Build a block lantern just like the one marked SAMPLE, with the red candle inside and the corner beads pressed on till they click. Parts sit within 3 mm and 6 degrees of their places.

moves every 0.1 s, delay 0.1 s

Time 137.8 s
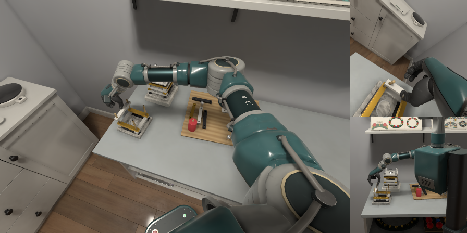C554 R431624359500600501406499533030t515524624i523569625m506570625r490541567l479539560e534567334 E474554

hold
R500508498
R500517498500501500500
R501523498
R501521499
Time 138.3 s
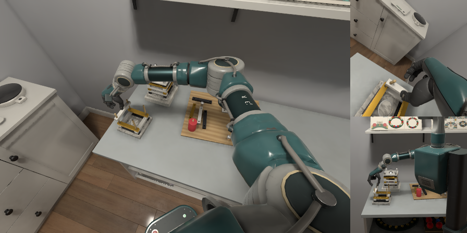C554 R431627359500600499406500533030t515524624i523569625m506570625r490541567l479539560e534568334 E474554

R501519498
R500516498501501499500
R499510498
R499503499500500500500
hold
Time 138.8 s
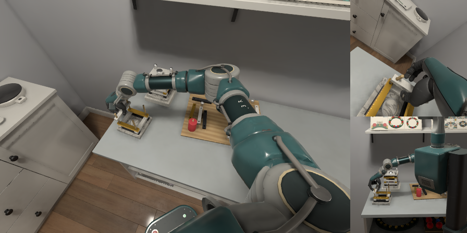C554 R431636359500600500406500534030t515524624i523569625m506570625r490541567l479539560e533573333 E474554

hold
Rt501507500i498493500m498493500
Rt501509500m498491500
Ri498493500m499491500
Ri499494500m500494500
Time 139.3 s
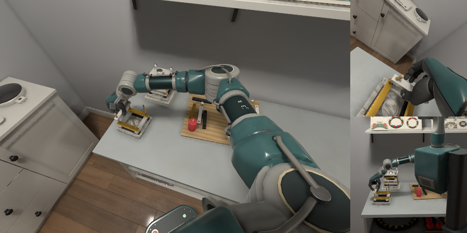C554 R431636359500600499406500534020t515529624i522564625m504564625r490541567l479539560e533573333 E474554

Rt500504500i499493500m500495500
Rt500506500i500492500m500493499
Rt500509499i500490499m500491498
Rt501511497i500488496m500491496
Rt501513496i500493498m500490495
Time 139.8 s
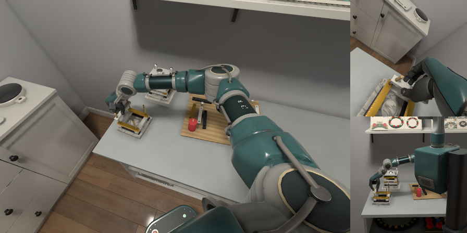C554 R431636359500600500406500534013t515531626i521560627m504559627r490541567l479539560e533572333 E474554

Rt501515495i500499499m501492495
hold
hold
R500498499496500499500t499503499i499499499m500498499
R499497500493500499500t498503499m500496498
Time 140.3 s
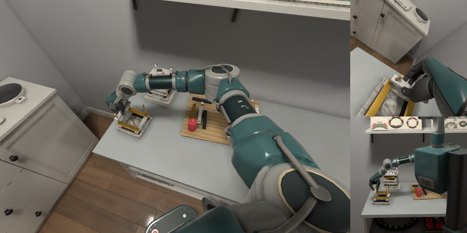C554 R431636359500600499406500534013t516534625i522562627m504560626r490541567l479539560e533573333 E474554

R499497500i498498499m500494497
R500498499498500500500i499496498m500492496
Ri499495497m500491495
Rt499500500i501497499
Rt500499500i501500500m501494497
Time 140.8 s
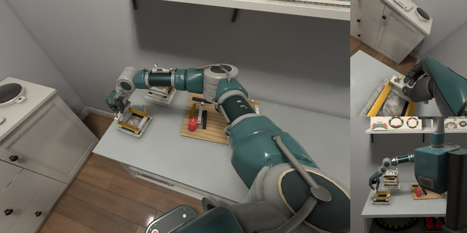C554 R431635359500600492406503533006t514536624i520557624m504557624r490541567l479539560e532572333 E474554

Ri501501501m501497497
Rt501499500i500501501m501500498
Rm500503498
Rm499504499
Rm498504501
Ri501500500m499502502
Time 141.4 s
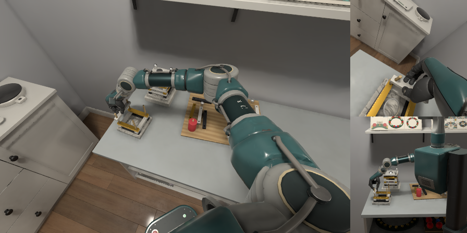C554 R431635359500600492406503534010t514535624i521559626m504560622r490541567l479539560e532572333 E474554

Ri501499499m500499501
Ri501498499m501498501
hold
Ri500498499
Ri499499500m500499500
Ri498500500
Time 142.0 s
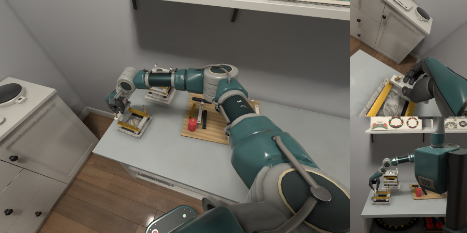C554 R431635359500600492406503534009t515535624i522557625m504560624r490541567l479539560e532572333 E474554

Ri497501501m499498499
R500501499i498501501
R500506500499500499500m499498499
R500513500498501499500i501503501m500499499
R500518499i503504501m501500500
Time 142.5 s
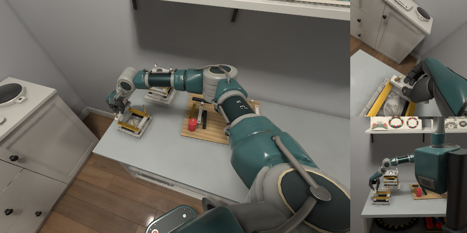C554 R431636360501600491406504533008t515535624i519557626m503559623r490541567l479539560e531573333 E474554

R501520498i504504501m502501502e495507498
R502523498t500501501i504501500m502504504
R501524499t500504501i502497499m502502503
R500509499500500500500t500505500i500494497m500499500
Rt500502499i499496498m499498498
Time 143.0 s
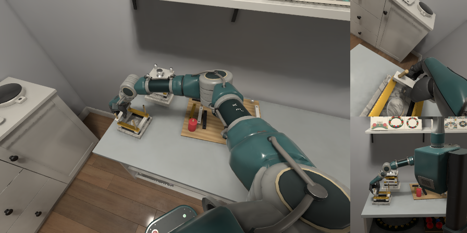C554 R432645360502600490406505534012t515534625i524560626m505562626r490541567l479539560e530576332 E474554

hold
R499499498t500500498
Rt500499499
hold
Rt500491501i501509501m502507501
Rt500489501i501512501m502510501
